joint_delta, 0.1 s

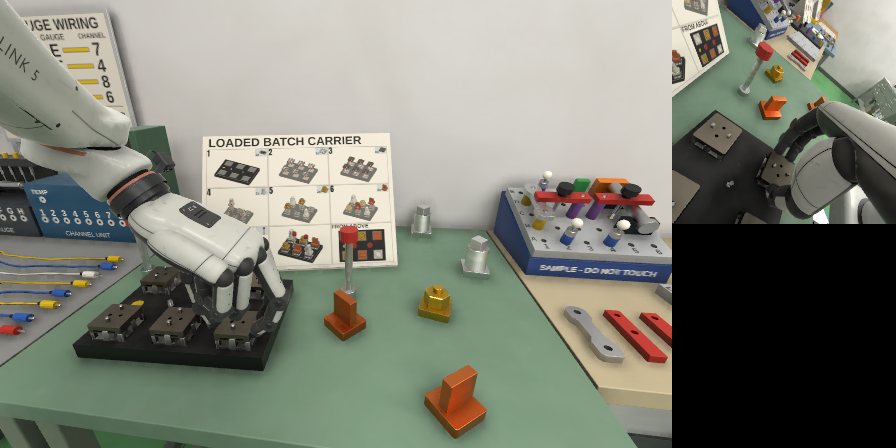R joints -29 2 117 -63 98 97, 464 79 881, 0 0 -100, 5 -100 0, 45, tips 21 32 177, 34 99 178, 9 99 177, -15 60 80, -31 59 72. Torso joints 361. Base. Camera 127 -115 1180, 91 13 -40, 14 -99 -1

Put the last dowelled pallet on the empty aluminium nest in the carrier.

R500500500501499500485t502510498i499494499m500496499r500500500l501500500 B500500500
